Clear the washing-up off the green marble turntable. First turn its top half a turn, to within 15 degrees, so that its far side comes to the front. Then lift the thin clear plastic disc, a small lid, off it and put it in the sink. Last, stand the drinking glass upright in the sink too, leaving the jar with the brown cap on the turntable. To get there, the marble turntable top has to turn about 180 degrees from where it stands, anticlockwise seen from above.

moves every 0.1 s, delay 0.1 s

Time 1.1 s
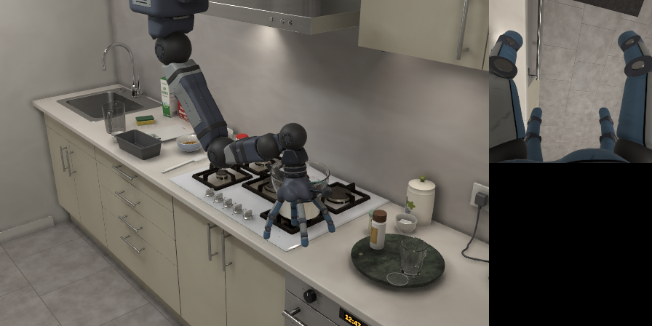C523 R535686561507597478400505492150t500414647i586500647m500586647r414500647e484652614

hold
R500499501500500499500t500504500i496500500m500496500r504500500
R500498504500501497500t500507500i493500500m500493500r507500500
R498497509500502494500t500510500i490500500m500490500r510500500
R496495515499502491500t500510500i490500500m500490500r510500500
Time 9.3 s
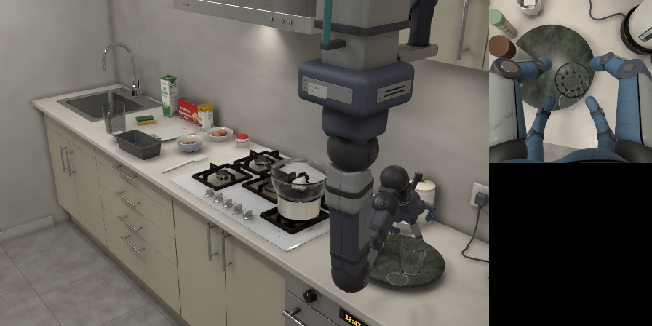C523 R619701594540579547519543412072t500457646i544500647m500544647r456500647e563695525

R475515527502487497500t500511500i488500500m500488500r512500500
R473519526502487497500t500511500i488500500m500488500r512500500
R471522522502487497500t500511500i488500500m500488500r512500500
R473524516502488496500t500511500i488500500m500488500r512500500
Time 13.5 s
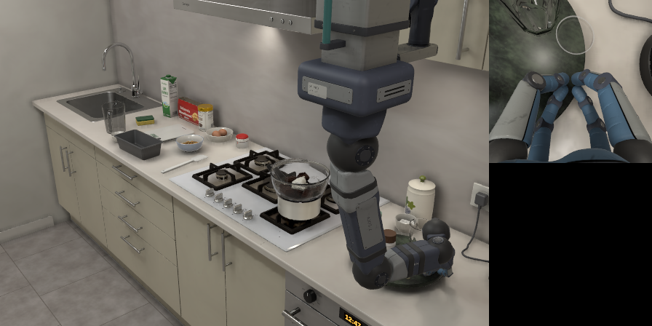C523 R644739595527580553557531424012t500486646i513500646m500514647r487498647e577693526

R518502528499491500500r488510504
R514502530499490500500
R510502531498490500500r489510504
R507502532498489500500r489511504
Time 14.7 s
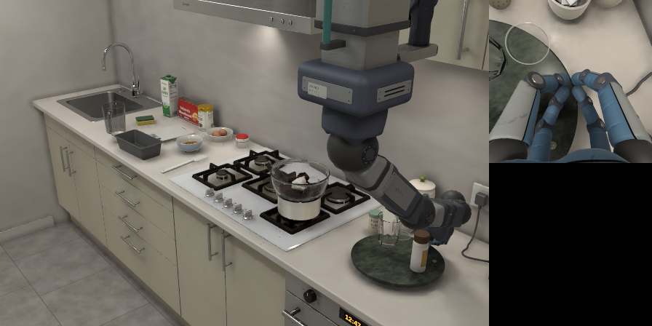C523 R648739634499583555587529459012t500486646i513500646m500514647r485502647e608668555

R496503506
R498503501500499500500r491505504
hold
hold
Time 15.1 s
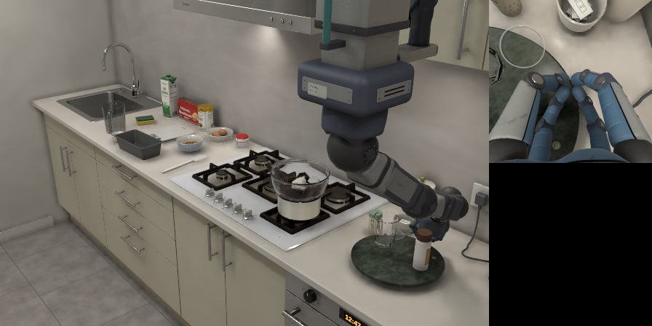C523 R645739638495584554589528464012t500486646i513500646m500514647r486502647e610664558

Rr491504503
R499502501r491503503
R499500502
R500496504r492502503
R500492504500500499500r493501503
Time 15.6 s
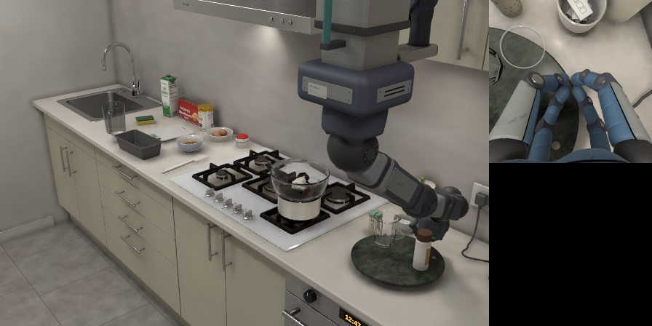C523 R645738638495584554589528464012t500486646i513500646m500514647r484503647e610664559

R502489506499502498500r496500502
R505489507498504496500t500498500i503500500m500502500r502497499
R509490508498507494500t500495500i506500500m500505500r502496497
R510492506498510492500t500491500i509500500m500508500r499497497
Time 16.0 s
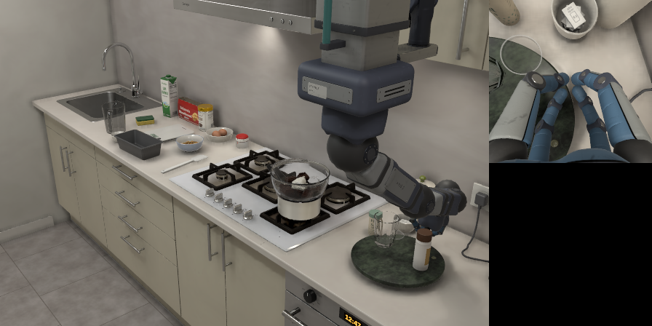C523 R647734640499585553589525461013t500486646i514500646m500515647r478503650e608665560

R509489505498513491500t500489500i511500500m500511500r494498498
R505485503499514491500t500489500i512500500m500512500r490499499
R497478499501515493500t500489500i512500500m500512500r488500500
R490472493503516495500t500489500i512500500m500512500r488500500
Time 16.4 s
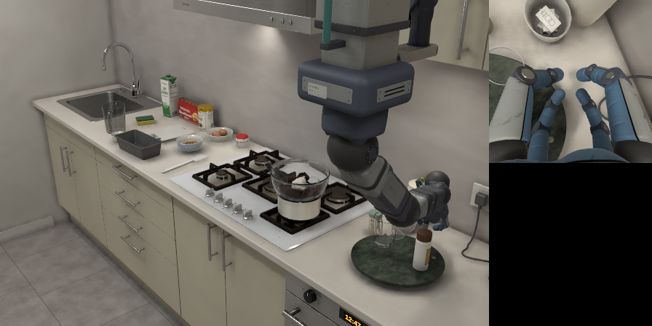C523 R651729642518585549583514446034t500474646i525500646m500525647r476500646e599672560

R483467488506515497500t500489500i512500500m500512500r488500500
R477465485507514500500t500489500i512500500m500512500r488500500
R473465481508514503500t500489500i512500500m500512500r488500500
R473467481508513504500t500489500i512500500m500512500r488500500
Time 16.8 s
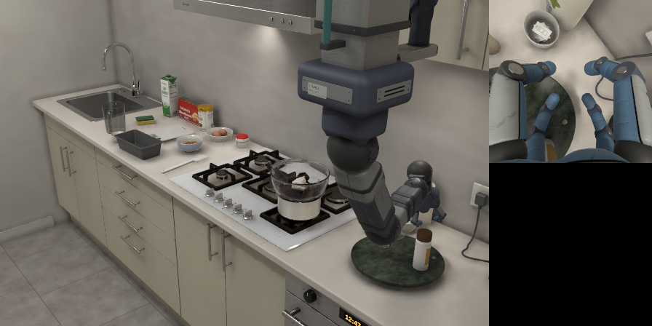C523 R644716638533580550569515429062t500461647i538500646m500539647r462500646e586682554

R480477483506509503500t500489500i512500500m500512500r488500500e481511490
R486486488504505503500t500490500i511500500m500510500r489500500e484507495
R489491490503503503500m500507500r493500500
R492491491503503502500
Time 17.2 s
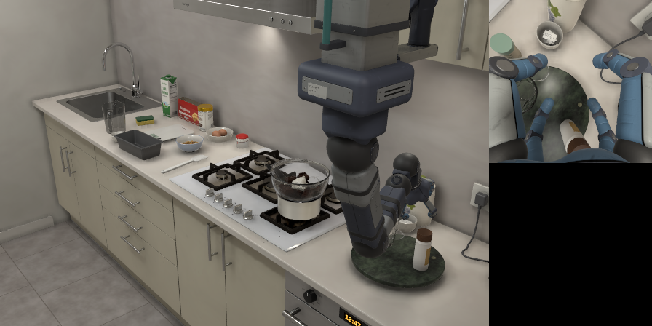C523 R635705631536577552557526422089t500447647i552500646m500552647r448500647e578687549

R492491491502503502500
R491490491502504503500
R483486485505506505500
R474480477507509507500
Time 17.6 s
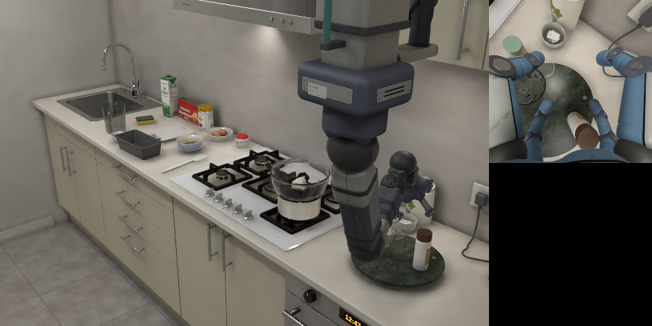C523 R631701627536576554552531421095t500444647i556500646m500556647r445500647e576689547

R472479474507509508500
R477482477506508507500
R483488483504506505500
R489493488502504504500
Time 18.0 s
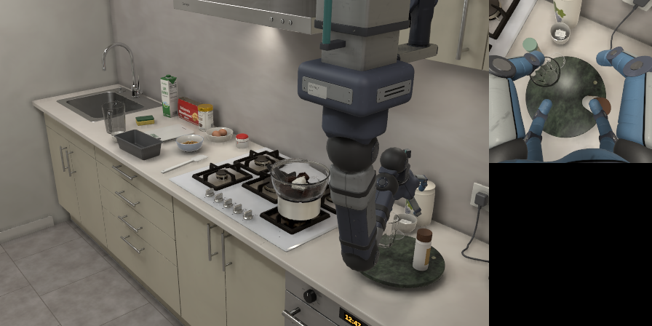C523 R620692617535574557538544419095t500444647i556500646m500556647r444500647e571692541

R495496494501502502500
hold
R500500500
hold
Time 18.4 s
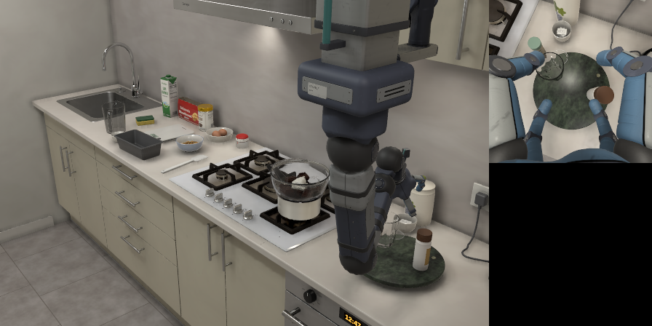C523 R617690614535574557534547419095t500444647i556500646m500556647r444500647e570692539

B501500501
B507503501
B518509500
B531517499
B542522499
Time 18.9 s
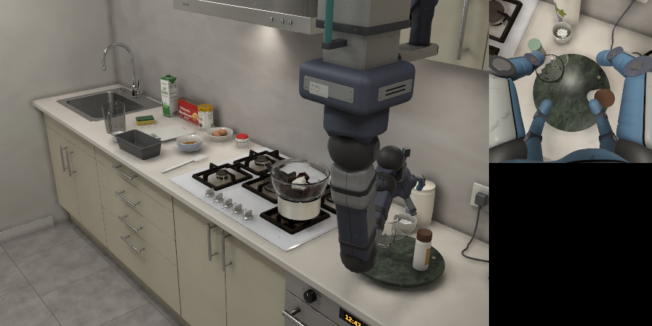C523 R618690617535574557534547419095t500444647i556500646m500556647r444500647e572692542

B547525499
B545524500
B537520500
B525513500
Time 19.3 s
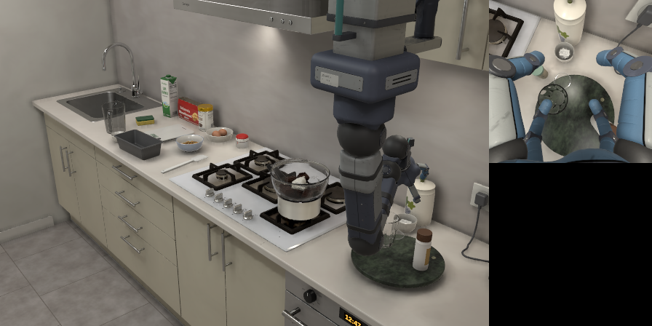C523 R627690637535574557534547419095t500444647i556500646m500556647r444500647e580692562

hold
hold
hold
hold
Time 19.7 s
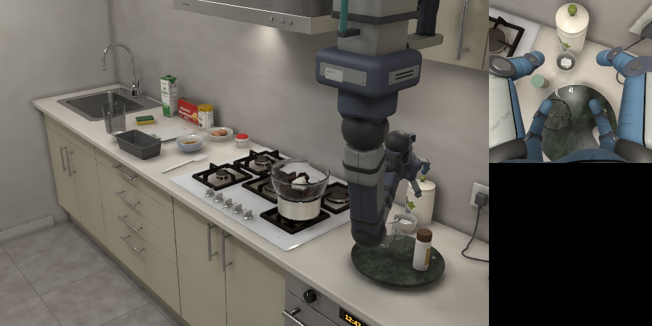C523 R630690643535574557534547418095t500444647i556500646m500556647r444500647e583692569

hold
R500503500499501501500t500502500i498500500m500498500r502500500
R500507501498502503500t500501500
R500513503496503505500t500509499i487500499m500488499r512500499
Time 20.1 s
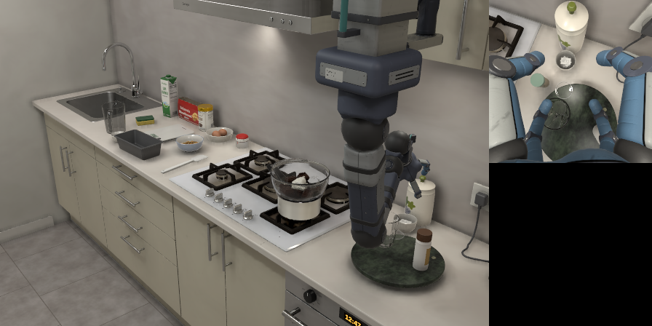C523 R630691643535575556532547418094t500445647i555500646m500555647r445500647e583692569

R500518504494504507500t500501500i499500500m500499500r501500500
R500522506492505510500t500504500i495500500m500495500r505500500
R500525508490506511500t500499500i503500500m500503500r497500500
R499526509490507511500i502500500r498500500
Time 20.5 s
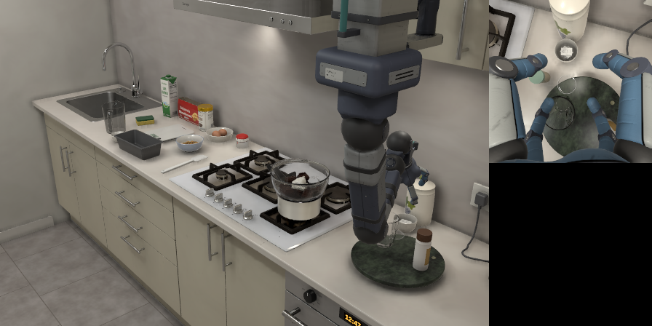C523 R629701646527586544519540410084t500449646i550500646m500550647r450500646e586690574

R497525508490507511500t500499500
R497523507491506510500
R497519507493506508500
R498514504495505505500
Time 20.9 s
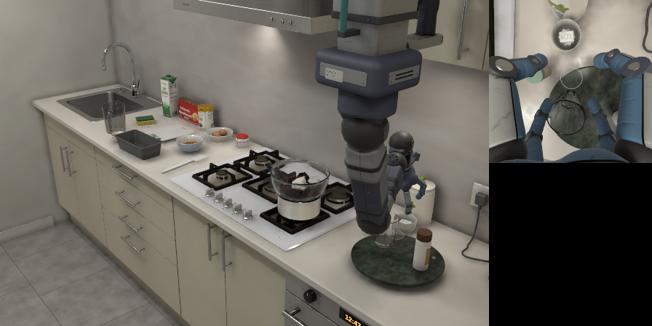C523 R628711648518593531506531405087t500448646i552500646m500552646r448500646e588688579

R499509503497503503500
R499505501
hold
hold
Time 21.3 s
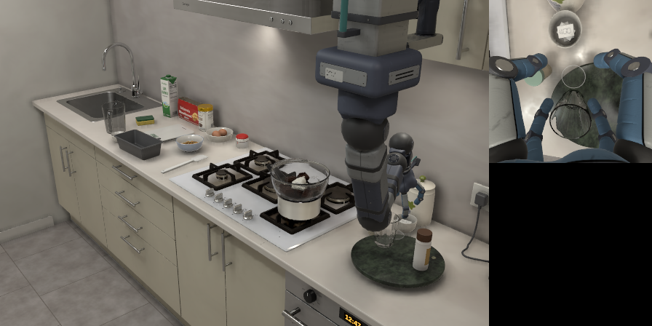C523 R627714649516595527501527404087t500448646i552500646m500552646r448500646e589687581

hold
R501503501498499501500t500498500i502500500m500502500r498500500
R502506501495499503500t500496500i504500500m500504500r496500500
R503510502491499505500
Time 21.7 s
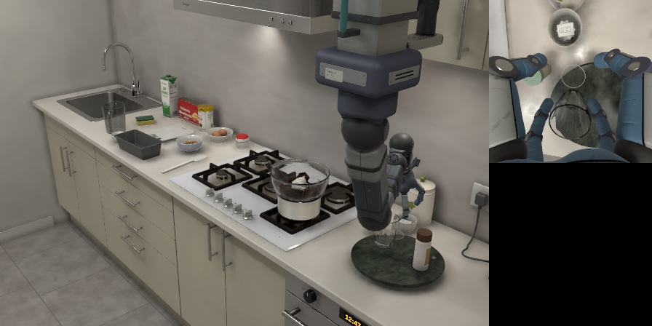C523 R628715649514596525502525403089t500447646i553500646m500553646r448500646e589686582

R503514503488499506500
R503517504488498507500
R503520503488498507500
R502523501491499505500
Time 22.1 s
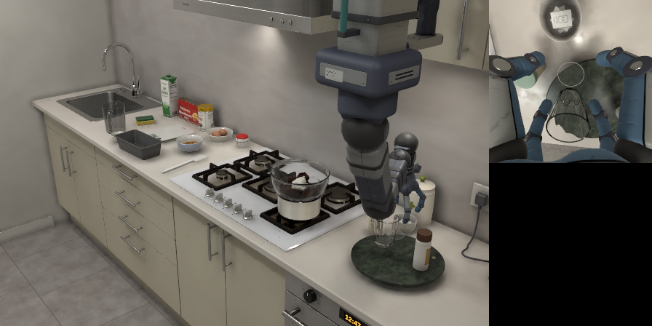C523 R629722650504600509502509400095t500445646i555500646m500555646r445500646e593682589

R501525501494500503500
R500527499497500502500
R501525500
R500522500500500500500
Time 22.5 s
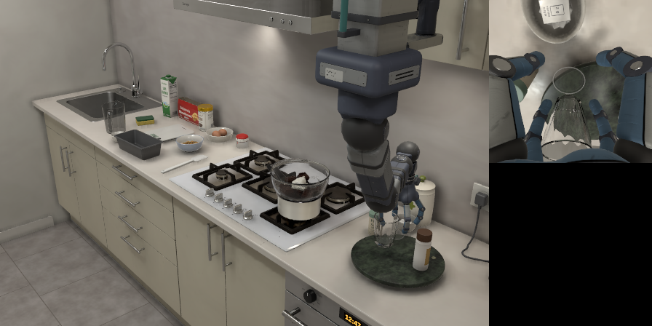C523 R629733650500600500503500400095t500445646i556500646m500555646r445500646e596678593

R500517500
R500512500
R500508500
R500504500
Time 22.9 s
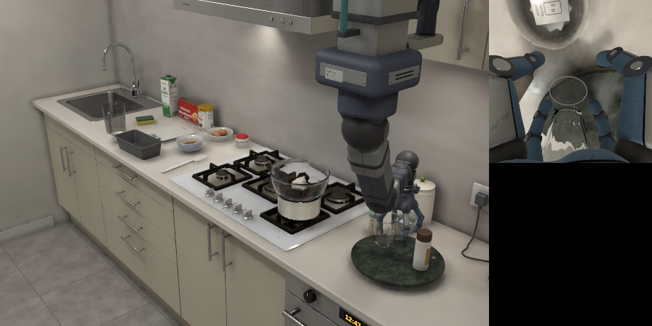C523 R629740650500600500503500400095t500445646i556500646m500555646r445500646e595679592

hold
R500501500
hold
Rt500504500i496500500m500496500r504500500
Rt500505500i495500500m500495500r505500500
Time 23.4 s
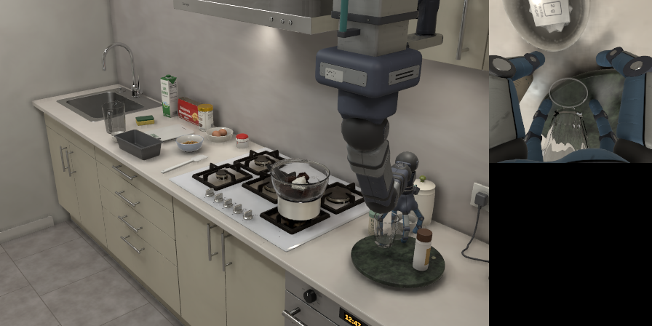C523 R629740650500600500503500400095t500445646i556500646m500556646r445500646e595679592

Rt500505500i495500500r505500500
Rt500505500i495500500m500495500r505500500
Rt500505500i495500500m500495500r505500500
Rt500505500i495500500m500495500r505500500
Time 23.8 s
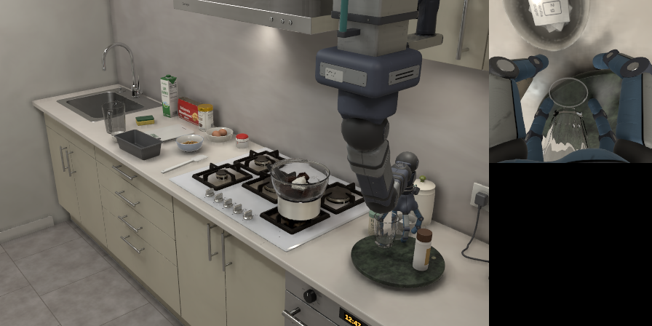C523 R629740650500600500503500400085t500451646i550500646m500552646r449500646e595679592

Rt500505500i495500500m500495500r505500500
Rt500505500i495500500m500495500r505500500
Rt500505500i496500500m500495500r505500500
Rt500505500i496500500m500495500r505500500
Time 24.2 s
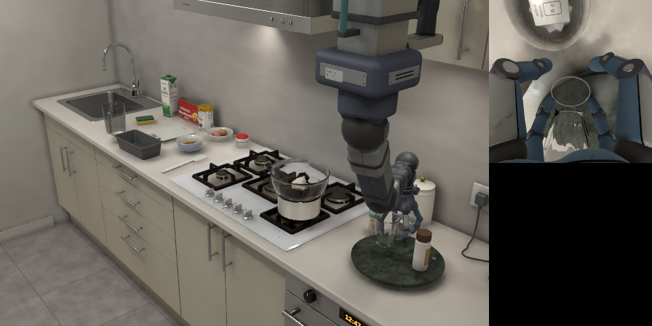C523 R629740650500600500503500400075t500457646i544500646m500548646r454500646e595679592

Rt500505500i496500500m500495500r505500500
Rt500505500i496500500r505500500
Rt500504500i496500500m499500500r501500500
Rt500504500i496500500r499500500
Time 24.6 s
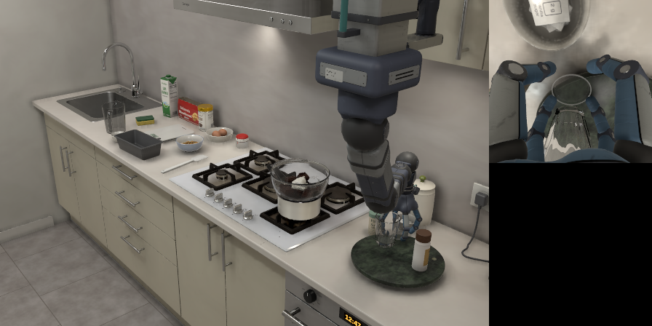C523 R629740650500600500503500400066t500463646i540500646m501545646r457500646e595679592

Rt500504500i496500500
Rt500504500i496500500
Rt500504500i496500500
Rt500504500i496500500
Rt500504500i496500500
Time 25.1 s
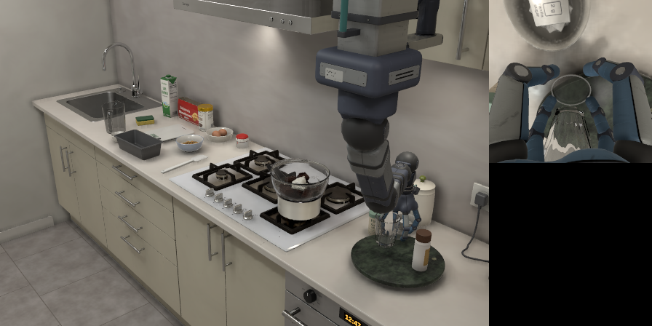C523 R629740650500600500503500400060t500469646i534500646m501546646r456500646e595679592

Rt500504500i496500500
Rt500504500i496500500
Rt500504500i496500500
Rt500504500i496500500
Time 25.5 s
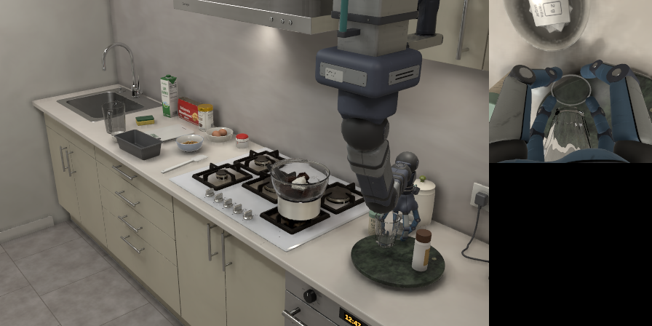C523 R629740650500600500503500400055t500474646i530500646m501546646r456500646e595679592

Rt500504500i496500500
Rt500504500i496500500
Rt500499500i496500500
Ri496500500
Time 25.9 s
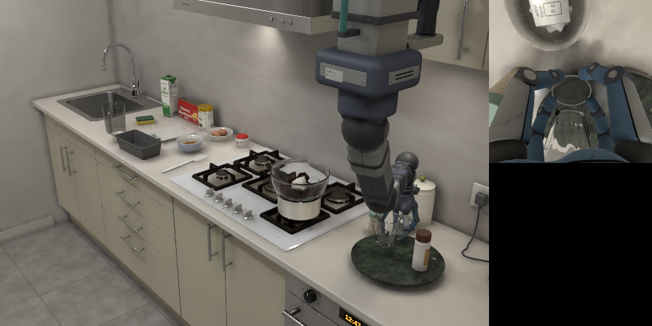C523 R629740650500600500503500400052t500478647i525500646m500546646r456500646e595679592

Ri496500500
Ri499500500
Rt500504499i497501499m500495500r505500500
Rt500506498i493501497m500491499r509500499
hold
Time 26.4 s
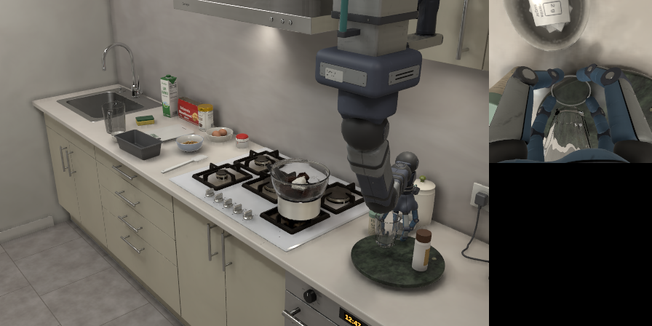C523 R629740650500600500503500400050t500479646i522500646m500545646r457500646e595679592

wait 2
Rr508501498
hold
Rm499493499
Rr507501499
hold
R500500500
R500499500
R500496500
R501493501t500502499
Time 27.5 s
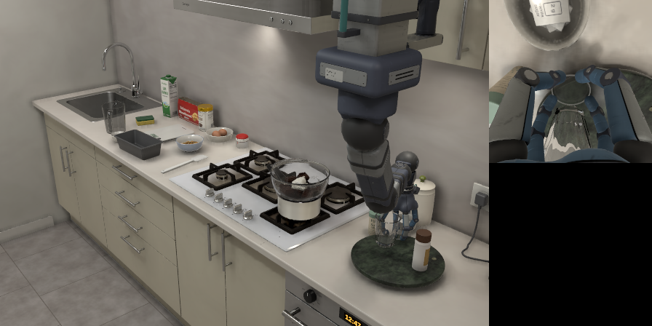C523 R629740650500600500503500400046t500481645i520500645m500543646r459500646e595679592

R503486503
R506479505r505501499
R507473506t500502500i496500499m500496499r505500499
R508467506502499499500m500497500
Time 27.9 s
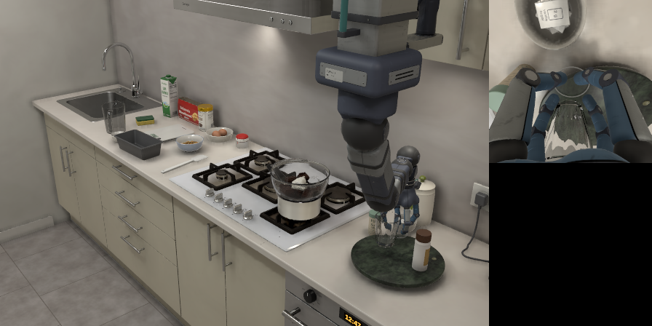C523 R630734651500600501503501400040t500482644i517500644m500538645r464500645e596678593

R507466506504499497500t500496502i505500503m500501501r498500501
R505469504507498495500t500499502i502500503m500499501r501500501
R503473502510497494500t500501502i500500502m500498501
R501484500507498495500i497500501m500497501r503500501
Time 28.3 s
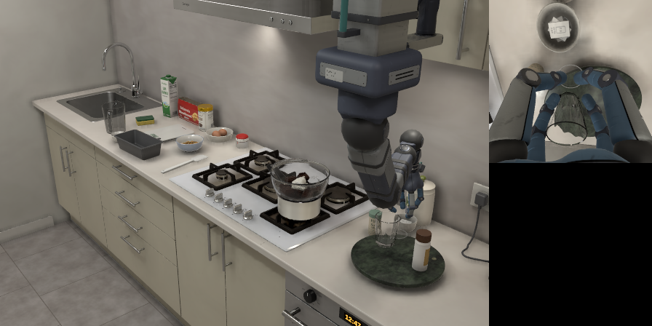C523 R633720654504600507505507400040t500481646i518500646m500537646r465500646e598676594

Rt500504500i496500500m500496500r503500500
Rt500505500i496500500m500496500r504500500
Rt500505500i495500500m500495500r504500500
R500500500t500505500i495500500m500496500r504500500
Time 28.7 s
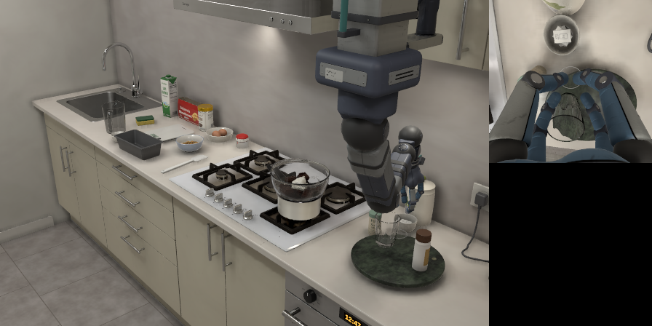C523 R634716654509599513507513401031t500486646i515500647m500533646r468500646e596678592

Rt500505500i495500500m500496500r504500500
Rt500505500i495500500m500495500r504500500
Rt500505500i494500500r504500500
Ri494499499m500496500r504500500
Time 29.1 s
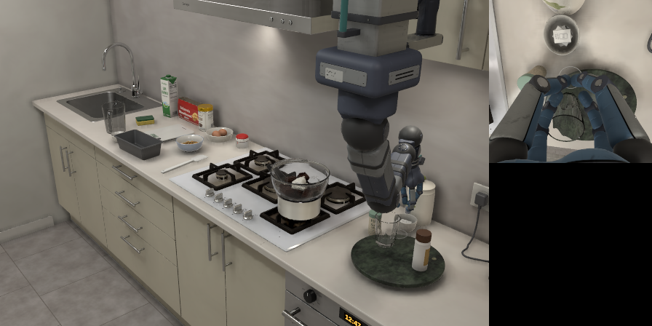C523 R634716654508599513507513401021t500491647i510501647m500528646r473500646e596678592

Rt500504499m500495500r504500500
Rr504500500
Rm500495500r504500500
Rm500495500r504500500
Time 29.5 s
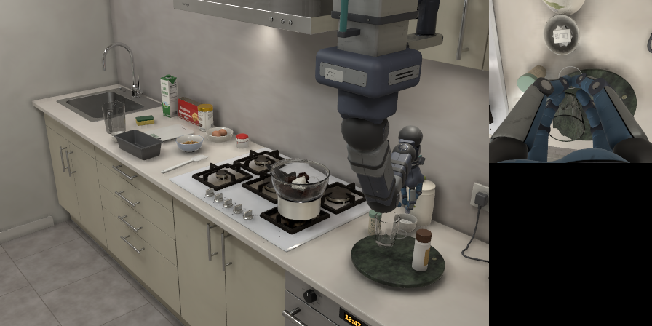C523 R634716654508599513507513401014t500493648i509502648m500523646r477500646e596678592

Rt500493499i505498498m500491500r508500500
Rt500489499i508498498m500496500r504500500
R499502499t500487500i511498499m500502500r499500500
R498503498t500488500i512499500m500508500r493500500
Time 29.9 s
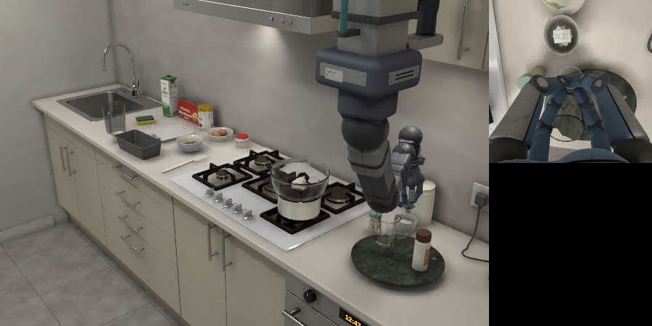C523 R634716654508599513507513401012t500488647i511501646m500516647r483500647e596678592

R497505498t500489500i513500500m500511500r489500500
R497506498t500489499i513500500m500512500r488500500
R497508497498501501500t500489500i513500500m500512500r488500500
R497511496497501502500t500489500i512500500m500512500r488500500
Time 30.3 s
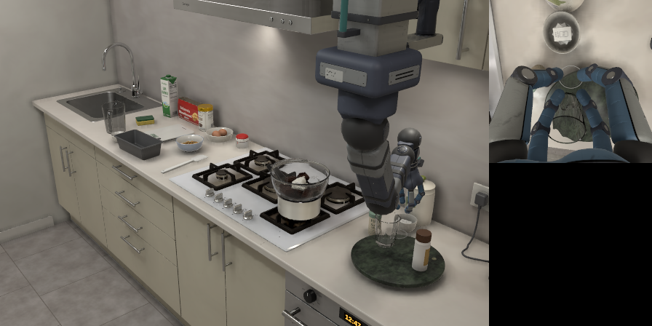C523 R632718653508599513507512401040t500472647i527500646m500528647r473500646e595680591

R497513496495502503500t500489500i512500500m500512500r488500500
R496514495494502504500t500489500i512500500m500512500r488500500
R497513496494502504500t500491500i510500500m500510500r490500500
R497512496495502504500
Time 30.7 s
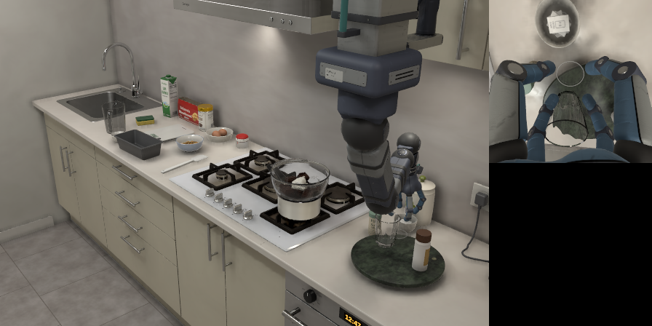C523 R631723651504600506504506400064t500460647i540500646m500540647r460500646e596679592

R498508498496502503500
R499504499
hold
R500501499
